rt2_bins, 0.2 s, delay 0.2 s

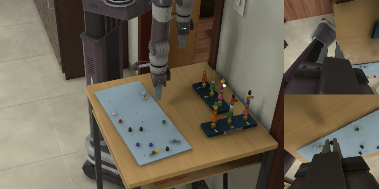R 305 -331 869, 0 -1 -100, 57 -82 1, 13. L 256 23 907, -1 1 -100, 48 -88 -1, 26. Camera 889 -1619 1937, -36 71 -60, 89 46 1

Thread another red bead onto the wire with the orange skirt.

0 146 157 144 128 128 128 231 128 128 128 128 128 128 183
